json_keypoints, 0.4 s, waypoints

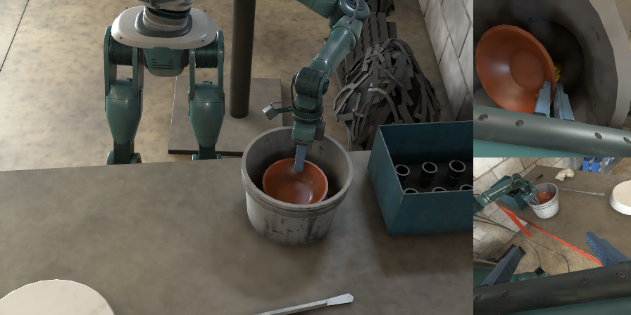R 290 -132 437, 48 65 -59, 79 -62 -4, 110. L 533 368 108, 26 -4 -96, -95 18 -27, 8. Camera 1615 193 1257, -69 2 -72, -1 100 4
{"right": {"points": [232.6, -209.5, 507.8, 238.8, -91.5, 439.4, 341.1, -171.6, 434.3]}, "left": {"points": [501.1, 373.2, 223.6, 519.5, 371.0, 104.2, 545.9, 365.9, 111.6]}}

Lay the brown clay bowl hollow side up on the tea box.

{"right": {"points": [232.9, -209.5, 507.8, 239.1, -91.5, 439.4, 341.4, -171.6, 434.2]}, "left": {"points": [503.6, 372.6, 222.8, 510.9, 372.5, 100.7, 555.5, 363.9, 112.4]}}
